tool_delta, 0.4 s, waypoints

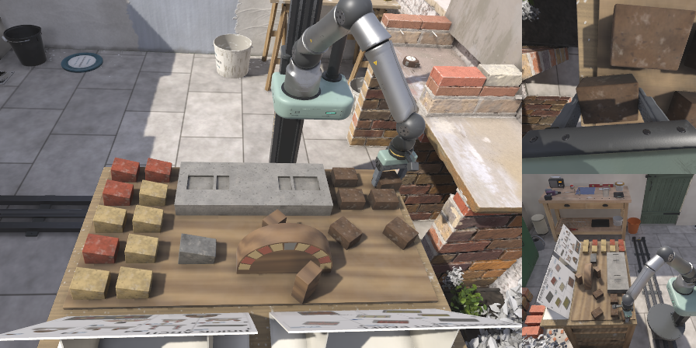R 469 823 832, 1 100 0, -98 0 -21, 75. Base. Camera 858, 5 70 71, 100 -7 0

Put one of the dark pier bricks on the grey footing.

R496505473499499501490
